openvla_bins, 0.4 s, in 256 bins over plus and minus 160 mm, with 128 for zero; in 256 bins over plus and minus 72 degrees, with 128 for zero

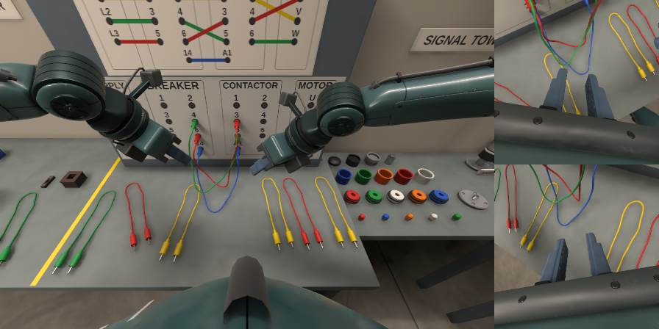R 32 7 450, -49 41 77, 76 -23 61, 26. L -143 -20 421, 30 34 89, 79 44 -43, 26. Base. Head 0 44. Camera 493, 0 -72 -69

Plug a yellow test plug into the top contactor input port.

144 160 112 141 95 84 61 143 165 114 127 166 164 61 128 128 128 128 128
